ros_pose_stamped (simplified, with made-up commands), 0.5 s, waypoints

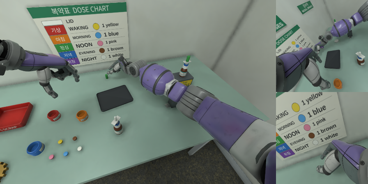R 737 -15 911, 27 79 -54, 95 -32 0, 14, tips 15 26 124, 15 67 126, 6 44 75, -10 40 66. L 491 134 1053, 0 0 -100, -69 72 0, 47, tips 15 -4 125, 15 -89 125, 6 -44 74, -10 -40 66. Base. Head -16 47. Camera 160 -22 1321, 65 -19 -73, -28 -96 0
right_pose: {position: {x: 0.7372, y: -0.0150, z: 0.9113}, orientation: {x: -0.714, y: -0.513, z: -0.388, w: 0.278}}
right_gripper: {position: 0.0142}
right_thumb: {thumb_x: 0.0151, thumb_y: 0.0264, thumb_z: 0.1242}
right_index: {index_x: 0.0152, index_y: 0.0674, index_z: 0.1256}
right_middle: {middle_x: 0.0061, middle_y: 0.0438, middle_z: 0.0747}
right_ring: {ring_x: -0.0098, ring_y: 0.0403, ring_z: 0.0661}
left_pose: {position: {x: 0.4908, y: 0.1335, z: 1.0528}, orientation: {x: 0.372, y: -0.928, z: 0.002, w: 0.000}}
left_gripper: {position: 0.0472}
left_thumb: {thumb_x: 0.0149, thumb_y: -0.0042, thumb_z: 0.1246}
left_index: {index_x: 0.0152, index_y: -0.0890, index_z: 0.1255}
left_middle: {middle_x: 0.0064, middle_y: -0.0438, middle_z: 0.0742}
left_ring: {ring_x: -0.0099, ring_y: -0.0402, ring_z: 0.0656}
base: {forward: 0.0000, left: 0.0000, turn_left: 0.000}
head: {pan: -0.279, tilt: 0.825}

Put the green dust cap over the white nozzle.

right_pose: {position: {x: 0.7415, y: 0.0076, z: 0.8747}, orientation: {x: -0.710, y: -0.515, z: -0.389, w: 0.282}}
right_gripper: {position: 0.0138}
right_thumb: {thumb_x: 0.0151, thumb_y: 0.0267, thumb_z: 0.1248}
right_index: {index_x: 0.0147, index_y: 0.0669, index_z: 0.1257}
right_middle: {middle_x: 0.0057, middle_y: 0.0431, middle_z: 0.0746}
right_ring: {ring_x: -0.0098, ring_y: 0.0401, ring_z: 0.0666}
left_pose: {position: {x: 0.4908, y: 0.1332, z: 1.0525}, orientation: {x: 0.372, y: -0.928, z: 0.002, w: 0.000}}
left_gripper: {position: 0.0467}
left_thumb: {thumb_x: 0.0149, thumb_y: -0.0047, thumb_z: 0.1247}
left_index: {index_x: 0.0152, index_y: -0.0892, index_z: 0.1255}
left_middle: {middle_x: 0.0064, middle_y: -0.0438, middle_z: 0.0736}
left_ring: {ring_x: -0.0098, ring_y: -0.0402, ring_z: 0.0657}
head: {pan: -0.278, tilt: 0.824}
